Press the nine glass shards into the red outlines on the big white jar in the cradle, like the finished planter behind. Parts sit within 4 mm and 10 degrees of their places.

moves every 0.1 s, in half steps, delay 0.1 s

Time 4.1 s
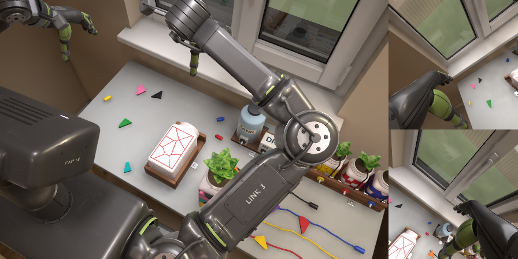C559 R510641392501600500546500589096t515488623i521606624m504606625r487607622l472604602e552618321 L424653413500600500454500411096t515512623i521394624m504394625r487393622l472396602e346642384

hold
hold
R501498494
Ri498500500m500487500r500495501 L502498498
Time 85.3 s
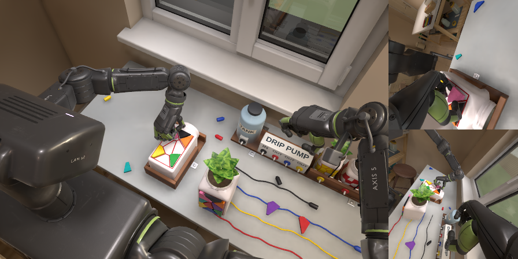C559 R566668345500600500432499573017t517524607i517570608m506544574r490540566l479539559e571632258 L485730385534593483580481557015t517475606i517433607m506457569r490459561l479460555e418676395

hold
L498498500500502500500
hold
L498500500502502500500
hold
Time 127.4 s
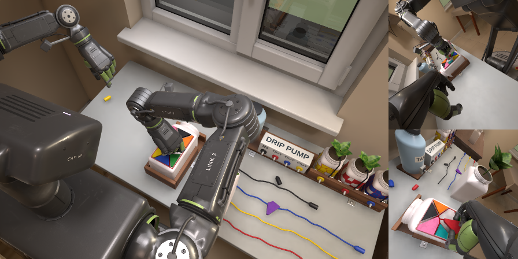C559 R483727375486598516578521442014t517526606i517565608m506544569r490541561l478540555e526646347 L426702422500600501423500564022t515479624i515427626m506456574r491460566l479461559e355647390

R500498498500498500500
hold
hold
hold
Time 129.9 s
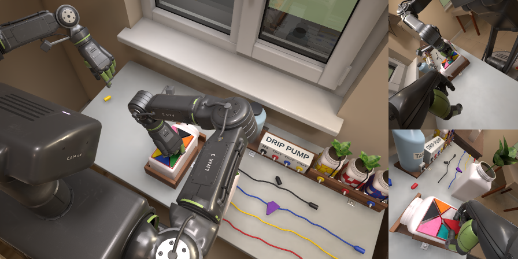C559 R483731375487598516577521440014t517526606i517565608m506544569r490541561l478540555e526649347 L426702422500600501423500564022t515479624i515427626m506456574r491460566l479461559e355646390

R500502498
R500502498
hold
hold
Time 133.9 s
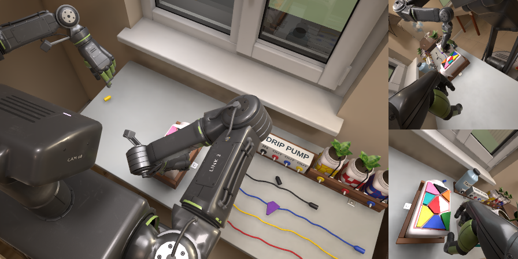C559 R487729357499600500580501560023t517520606i517573608m506543574r490540566l478539560e531643344 L426702422500600501423500564022t515479624i515427626m506456574r491460566l479461559e355647391

R500510498e506526499
R500508500500498500500e508520499
R502504500500494500500
R502500502500490500500
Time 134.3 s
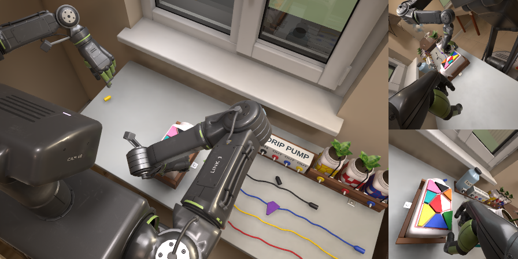C559 R487732358500600500579500561023t517520606i517573608m506543574r490540566l478539560e533648344 L426702422500600501423500564022t515479624i515427626m506456574r491460566l479461559e355647391

R504500503500488500500
R503498505502488500500
R502498502502490500500e511500495
R502498502500490500500e517508492
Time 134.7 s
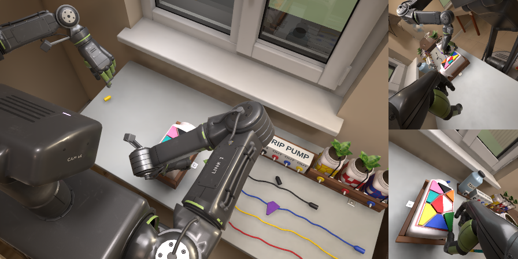C559 R488732359500600500574500567023t517520606i517573608m506543574r490540566l478539560e534647343 L426702422500600501423500564022t515479624i515427626m506456574r491460566l479461559e355647391

R502498502500490500500e517510492
R502498502500490500500e511510491
R502498500
hold
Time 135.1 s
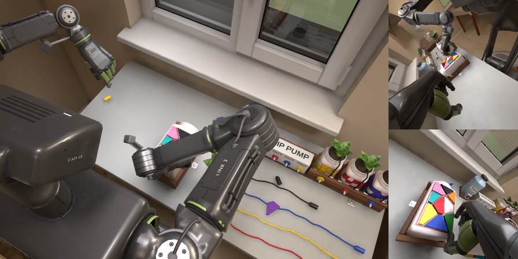C559 R488732360501600499569500572023t517520606i517573608m506543574r490540566l478539560e537649341 L426702422500600501423500564022t515479624i515427626m506456574r491460566l479461559e355647391

hold
hold
R500484498t499498500i499502500
R500466498
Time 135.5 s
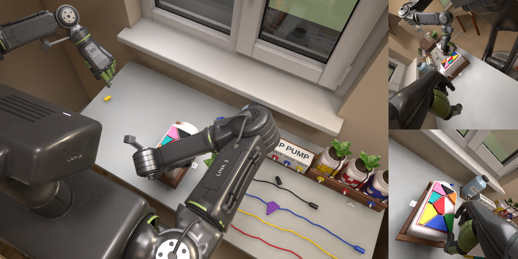C559 R488732360500600499569500573023t517520606i517573608m506543574r490540566l478539560e537649341 L426702422500600501423500564022t515479624i515427626m506456574r491460566l479461559e355647390

R502444498502502500500i500502500
R504424499500506500500
R510400503500514500500
R515386508500526500500
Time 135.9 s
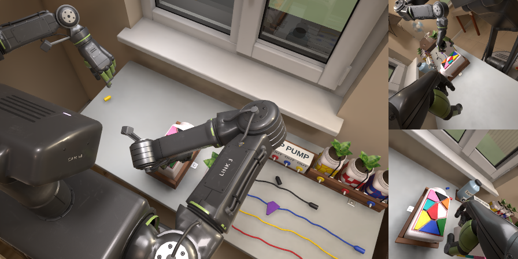C559 R489718360500600500571500570026t516518606i516575608m506543574r490540566l478539560e539641340 L426702422500600501423500564022t515479624i515427626m506456574r491460566l479461559e355647390

R521384509500538500500
R527390512498550500500e495414477
R532400514498560500500e483400474
R537408513500568500500e472396468
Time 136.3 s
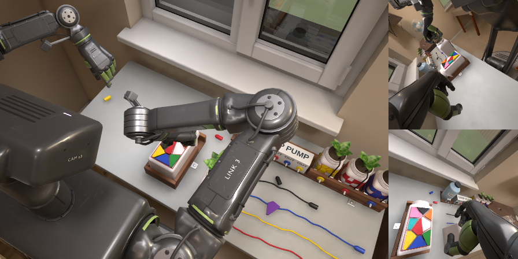C559 R494694363500600500589500545027t516518606i516576608m506543574r490540566l478539560e540625335 L426702422500600501423500564022t515479624i515427626m506456574r491460566l479461559e355647390

R539422511500574500500e475420472
R543432510500578500500e475438476
R545442508498580500500e478454481
R548450506498584500500e487474488
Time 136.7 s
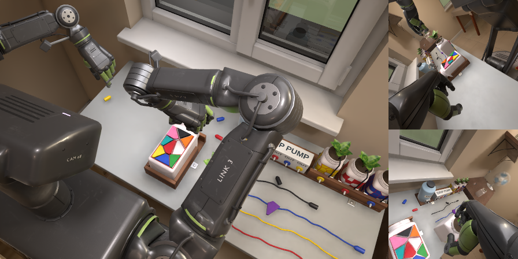C559 R502678366500600500600500491027t516518606i516576608m506543574r490540566l478539560e536607328 L425702422500600501423500564022t515479624i515427626m506456574r491460566l479461559e355647390

R546458502500584500500
R546466500500584500500
R549472497500586500500
R549478495498586500500e501490492
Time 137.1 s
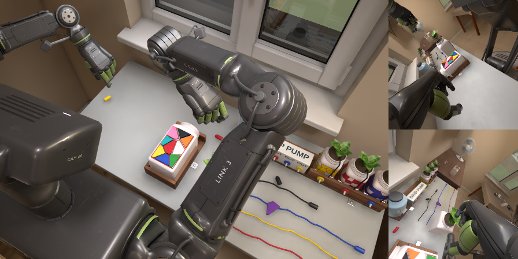C559 R512670367499600500575501434027t516518606i516576608m506543574r490540566l478539560e535604326 L426702422500600501423500564022t515479624i515427626m506456574r491460566l479461559e355647391

R547484492498586500500e500486488
R546486490500586500500
R548494486500584500500
R551498485500584500500
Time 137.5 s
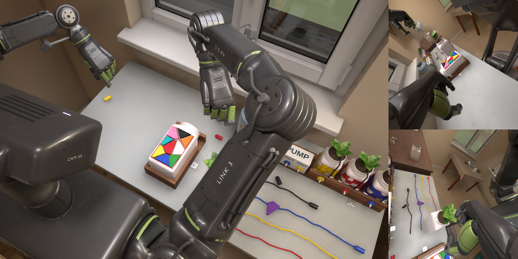C559 R522667366499600500520501402027t516518606i516576608m506543574r490540566l478539560e537603323 L425702422500600501423500564022t515479624i515427626m506456574r491460566l479461559e355647390

R551504483500586500500
R549508480500586500500
R547512478500586500500e555524455
R548516476500584500500e564536446
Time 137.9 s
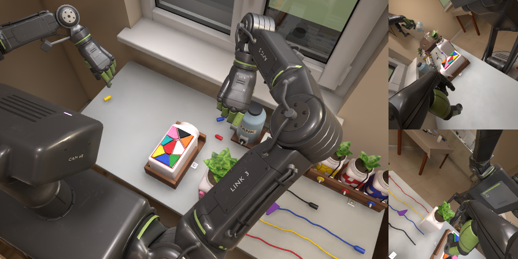C559 R533668363499600501458500409027t516518606i516576608m506543574r490540566l478539560e547606317 L426702422500600501423500564022t515479624i515427626m506456574r491460566l479461559e355647390

R548524472500584500500e570546433
R548528470500584500500e569552425
R549534468498584500500e564558416
R549538466498584500500e553554408
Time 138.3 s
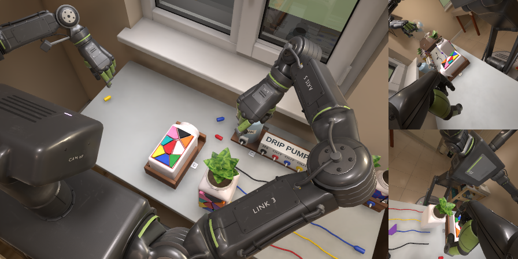C559 R543674358500600501412500452027t516518606i516576608m506543574r490540566l478539560e561615302 L426702422500600501423500564022t515479624i515427626m506456574r491460566l479461559e355647390

R547546466500582500500e543558403
R545550464500580500500e536562402
R544558462500578500500e526562399
R542566461500576500500e515560401
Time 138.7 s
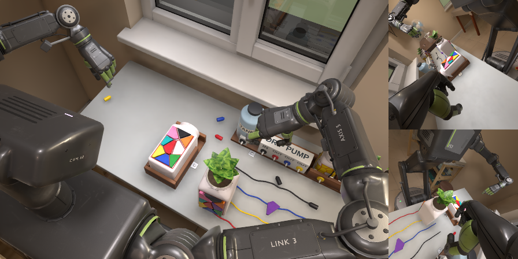C559 R553685350500600500401500510027t516518606i516576608m506543574r490540566l478539560e571627281 L426702422500600501423500564022t515479624i515427626m506456574r491460566l479461559e355647390

R540576461500572500500
R537582463500568500500
R535588462500562500500
R533596464500558500500
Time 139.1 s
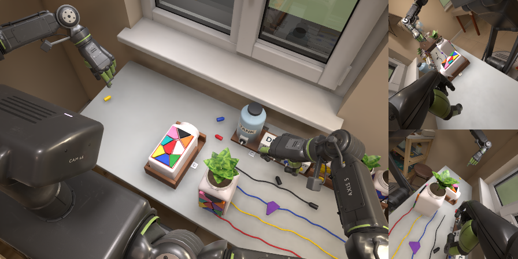C559 R561702343499600500419500559027t516518606i516576608m506543574r490540566l478539560e573639261 L426702422500600501423500564022t515479624i515427626m506456574r491460566l479461559e355647390

R529604468500552500500e491542450
R524610471500544498500e494534469
R518614474500534498500
R513612480502526498500
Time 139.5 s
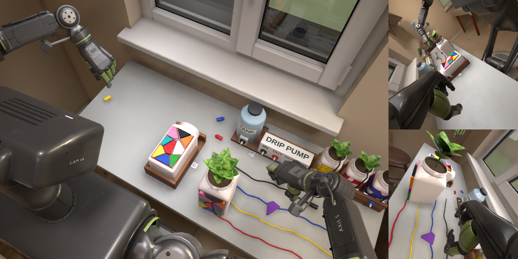C559 R567725336499600500446500584027t516518606i516576608m506543574r490540566l478539560e571648250 L426702422500600501423500564022t515479624i515427626m506456574r491460566l479461559e355647391

R510610485502518500500
R507598491500512500500
R503576496500506498500
R498552498
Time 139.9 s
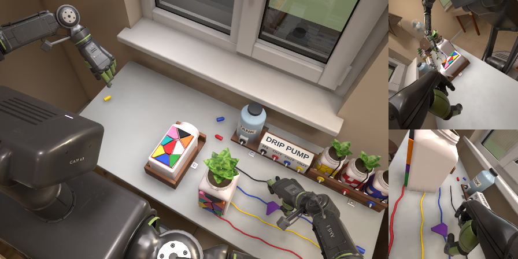C559 R570748333499600500457500590027t516518606i516576608m506543574r490540566l478539560e572651256 L426702422500600501423500564022t515479624i515427626m506456574r491460566l479461559e355647391

R498526498
hold
hold
hold
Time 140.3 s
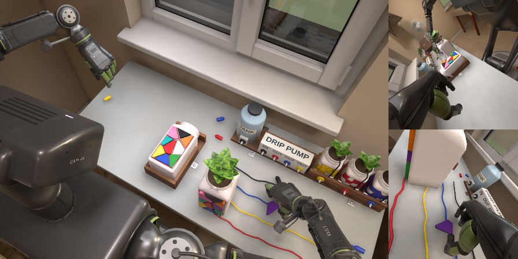C559 R570753333500600500457500590027t516518606i516576608m506543574r490540566l478539560e573654259 L426702422500600501423500564022t515479624i515427626m506456574r491460566l479461559e355647390

R498498500500502500500
hold
R498500498
R499504496
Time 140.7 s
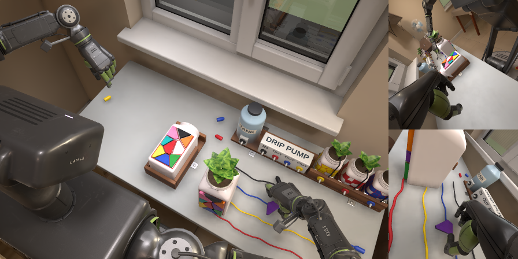C559 R570753333500600500457500590027t516518606i516576608m506543574r490540566l478539560e573654259 L426702422500600501423500564022t515479624i515427626m506456574r491460566l479461559e355647391

R499506496
R497508495
R497510495
R497510495
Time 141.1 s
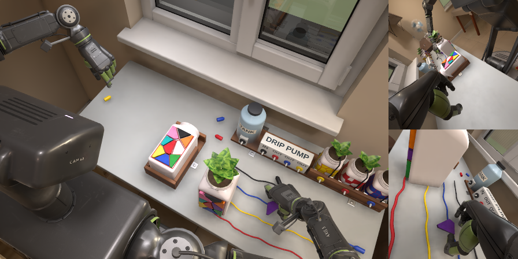C559 R569755332500600500457500590027t516518606i516576608m506543574r490540566l478539560e573655259 L426702422500600501423500564022t515479624i515427626m506456574r491460566l479461559e355647391

R499508496
R498506498
R500506502
R500506502
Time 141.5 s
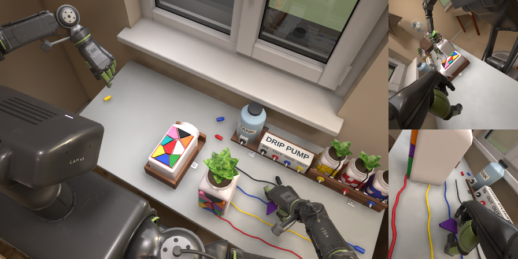C559 R569757332500600500457500590027t516518606i516576608m506543574r490540566l478539560e573656260 L426702422500600501423500564022t515479624i515427626m506456574r491460566l479461559e355647391

R500506502
R500506502
R500506500
R500506500
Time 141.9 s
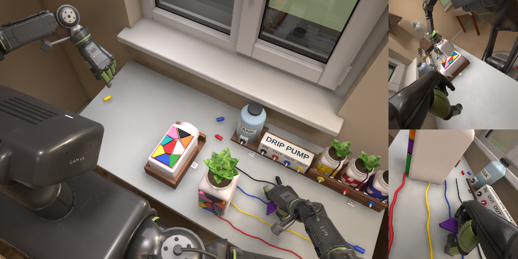C559 R569759333500600500457500590027t516518606i516576608m506543574r490540566l478539560e573657261 L426702422500600501423500564022t515479624i515427626m506456574r491460566l479461559e355647391

R500506502
R500506502
R498498498
Rt501500500
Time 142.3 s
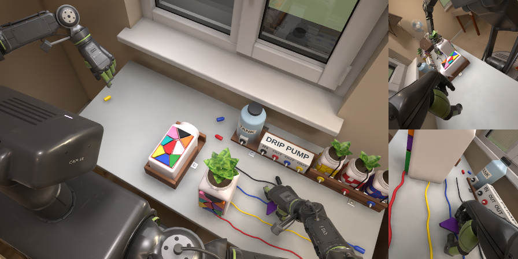C559 R569760333500600500457500590026t516518606i517575607m506543574r490540566l478539560e573658262 L426702422500600501423500564022t515479624i515427626m506456574r491460566l479461559e355647391

hold
Rt500500501
Rt499500500
Ri499501500
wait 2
Rt501503500i500497500
Rt501504500i500495500
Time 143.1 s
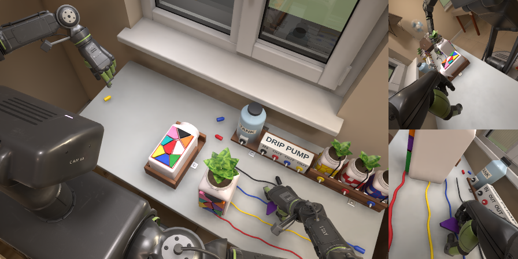C559 R569760333500600500457500590027t516518606i516576607m506543574r490540566l478539560e573658262 L426702422500600501423500564022t515479624i515427626m506456574r491460566l479461559e355647391

Rt501504500
Ri500495500
Rt500502500i500495500
hold
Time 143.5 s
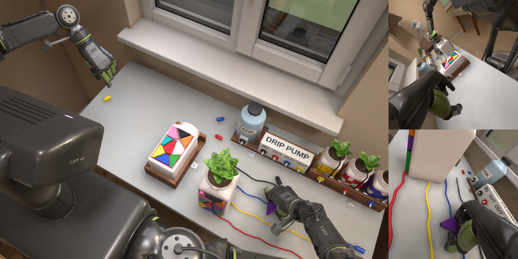C559 R569760333500600500457500590019t517522606i517569607m506543574r490540566l478539560e573658262 L426702422500600501423500564022t515479624i515427626m506456574r491460566l479461559e355647391

Rt500503500i500495500
Rt500500499i500499500
Rt500501499i500499499m500500498r500500498l501501498
Rt500502499i500498499m500500497r500500497
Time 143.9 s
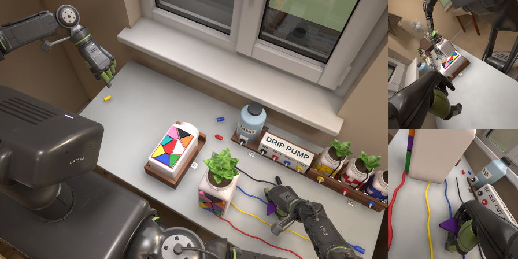C559 R569760333500600500457500590017t517523606i517567608m506543574r490540566l478539560e573658262 L426702422500600501423500564022t515479624i515427626m506456574r491460566l479461559e355647391

Rm500500497r500500497l501500497
Rm500500497r500500497l500500498
Rm500500497l500500498
Rr500501498l500501498
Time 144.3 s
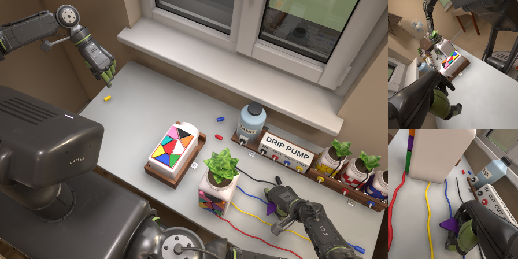C559 R569760333500600500457500590016t517524606i517567607m506544570r490540562l479539556e573658262 L426702422500600501423500564022t515479624i515427626m506456574r491460566l479461559e355647391

hold
R498498500
hold
hold
R498498500
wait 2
R498484500
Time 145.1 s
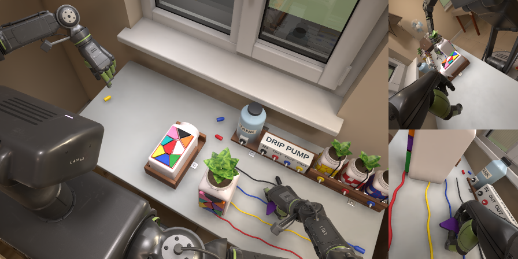C559 R569760333500600500457500590016t517524606i517567607m506544568r490541561l479540555e573658262 L426702422500600501423500564022t515479624i515427626m506456574r491460566l479461559e355647391

R498468500
R500444500
R497424504500496500500e495476465
R494400511500488500500e492482458
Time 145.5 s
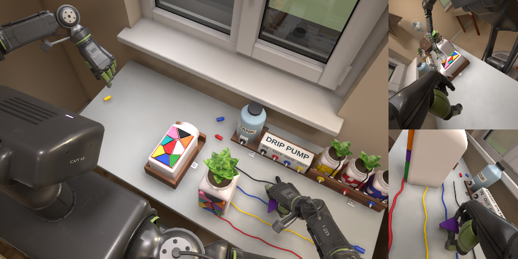C559 R569752334500600500457500590016t517524606i517567608m506544568r490541561l479540555e573654259 L426702422500600501423500564022t515479624i515427626m506456574r491460566l479461559e355647391

R494386517498482498500
R491384525498474498500
R485388534498464498500
R480392542500456498500
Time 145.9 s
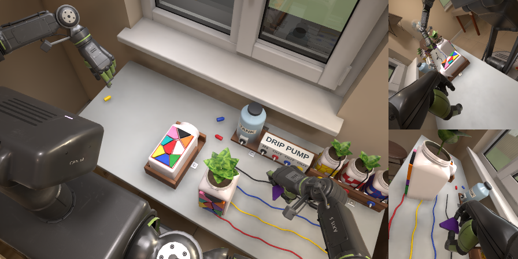C559 R568729338501600500443501582016t517524606i517567608m506544568r490541561l479540555e572650253 L426702422500600501423500564022t515479624i515427626m506456574r491460566l479461559e355647391

R478398545500448498500
R473408547501442496500
R467418548501436496500
R463426547501432496500e503464593
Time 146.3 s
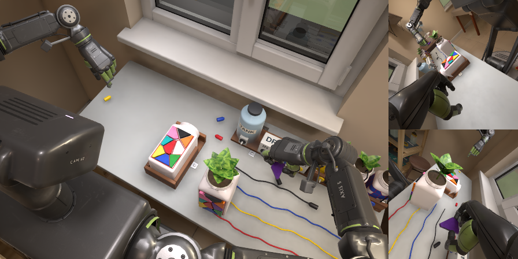C559 R563708348504600501416503554016t517524606i517567608m506544568r490541561l479540555e574646263 L426702422500600501423500564022t515479624i515427626m506456574r491460566l479461559e355647391

R461432547501430496500
R457440547503426496500
R454450544503424496500
R452458540505422497500
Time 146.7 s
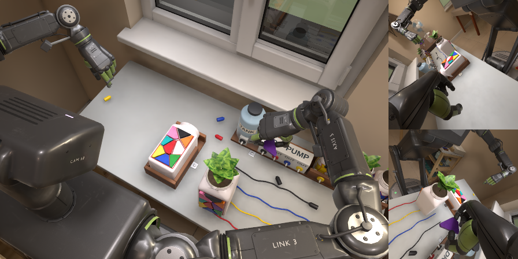C559 R555694359505600505400505503016t517524606i517567608m506544568r490541561l479540555e573639283 L426702422500600501423500564022t515479624i515427626m506456574r491460566l479461559e355647390

R450464538505422497500e469472595
R449470533505422497500
R445474531506420499500
R444484527506420501500
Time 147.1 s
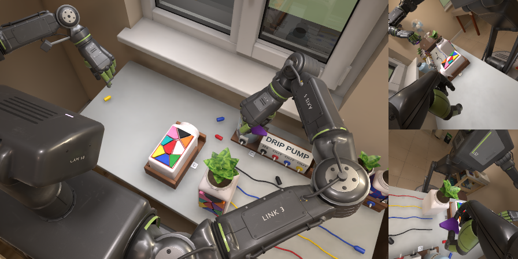C559 R544687367503599511415508448016t517524606i517567608m506544568r490541561l479540555e567634303 L426702422500600501423500564022t515479624i515427626m506456574r491460566l479461559e355647390

R444488523506420501500
R443494520506418501500
R439498518506420501500e454482558
R438506514506420503500e448466554
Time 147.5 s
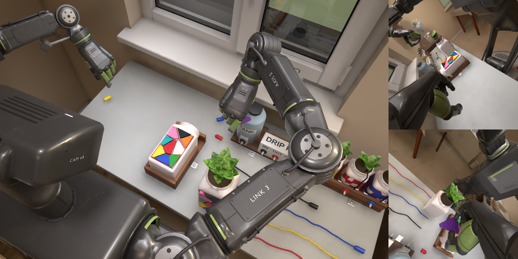C559 R531686373494599514460511409016t517524606i517567608m506544568r490541561l479540555e559633318 L426702422500600501423500564022t515479624i515427626m506456574r491460566l479461559e354647390

R438510510506420503500e445458547
R436516507505422505500e450474544
R435522503503422505500e448476539
R434532499503424506500e452488538
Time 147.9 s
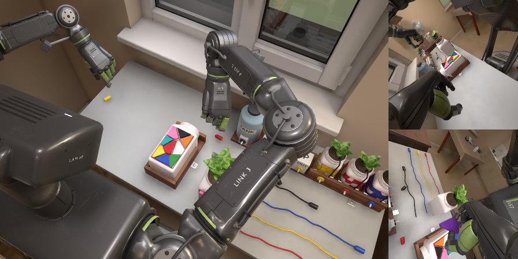C559 R517688376484598511517514402016t517524606i517567608m506544568r490541561l479540555e548626328 L425702422500600501423500564022t515479624i515427626m506456574r491460566l479461559e354647390

R432538497503424506500e456504538
R432548493501426506500e463518535
R435558491501432506500e463526535
R437572487501438506500
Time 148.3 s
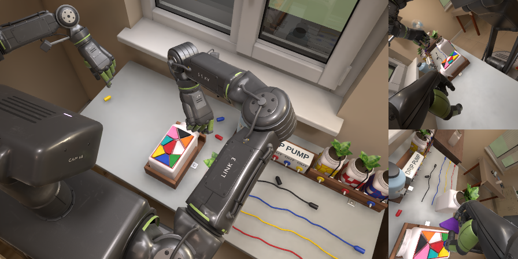C559 R502698375477597501565516426016t517524606i517567608m506544568r490541561l479540555e539625336 L425702422500600501423500564022t515479624i515427626m506456574r491460566l479461559e355647390

R443582486499444504500
R455586486500458502500e472556530
R469584488500474502500e479558523
R485570492502486502500e488550515
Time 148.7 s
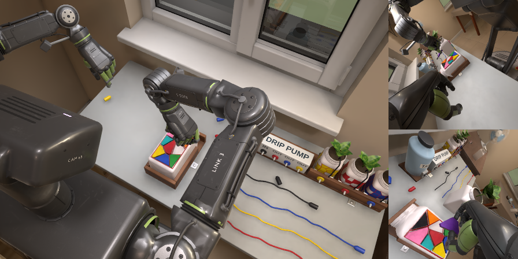C559 R491716373476597491587517454016t517524606i517567608m506544568r490541561l479540555e532634343 L425702422500600501423500564022t515479624i515427626m506456574r491460566l479461559e355647390

R495552495e491532509
R499532496e491522507
R501518496500500500500
R502506498
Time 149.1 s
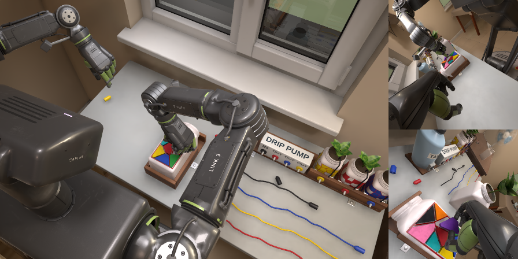C559 R489727372476597490589518458016t517524606i517567608m506544568r490541561l479540555e530642345 L426702422500600501423500564022t515479624i515427626m506456574r491460566l479461559e355647390

hold
hold
R501498496
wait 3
R503498496
hold
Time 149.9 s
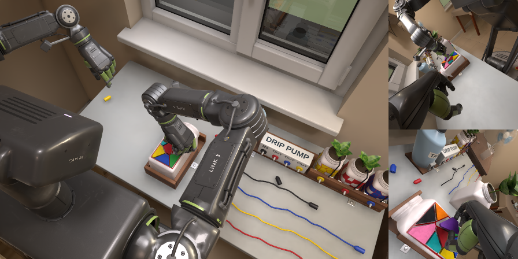C559 R489727372476597490589518458016t517524606i517567608m506544568r490541561l479540555e530643345 L426702422500600501423500564022t515479624i515427626m506456574r491460566l479461559e355648390

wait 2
R503498496
R503502496
R505506497
R503510496
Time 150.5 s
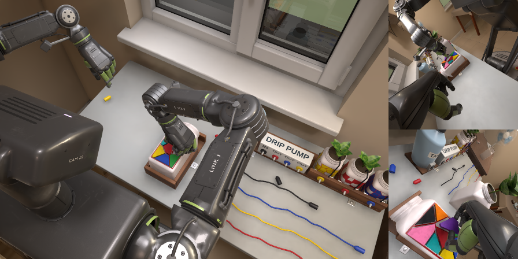C559 R490727372476597490589518458016t517524606i517567608m506544568r490541561l479540555e530643345 L426702422500600501423500564022t515479624i515427626m506456574r491460566l479461559e355648390

R500510498502500502500
R500510498
hold
R501502496
